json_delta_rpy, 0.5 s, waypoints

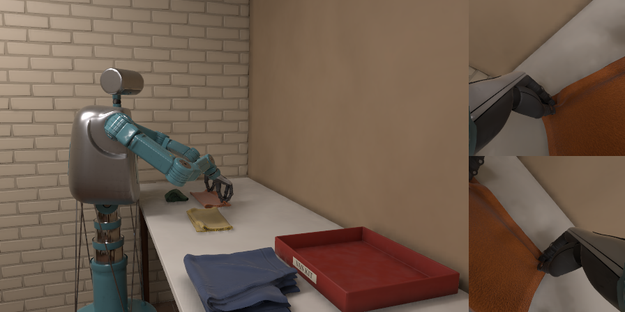R 551 -95 31, 0 0 -100, 99 17 0, 1, tips 15 36 125, 21 51 126, 5 53 124. L 548 147 30, 0 0 -100, -97 -25 0, 0, tips 13 -38 125, 21 -51 125, 5 -53 126. Base. Camera -22 -1911 520, 32 94 -14, 95 -33 1

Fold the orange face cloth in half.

{"right": {"position": {"x": 0.0, "y": -0.3, "z": 0.1}, "grip": 0.26, "thumb": {"thumb_x": 0.1, "thumb_y": -11.7, "thumb_z": -0.6}, "index": {"index_x": 0.0, "index_y": 17.4, "index_z": 0.0}, "middle": {"middle_x": -1.0, "middle_y": 15.0, "middle_z": 0.5}}, "left": {"position": {"x": 0.1, "y": 0.2, "z": 0.0}, "grip": 0.25, "thumb": {"thumb_x": 1.8, "thumb_y": 14.2, "thumb_z": -1.3}, "index": {"index_x": 0.1, "index_y": -16.9, "index_z": 0.3}, "middle": {"middle_x": -1.1, "middle_y": -13.9, "middle_z": -1.3}}, "base": {"forward": 0.0, "left": -0.2, "turn_left": 0.0}}
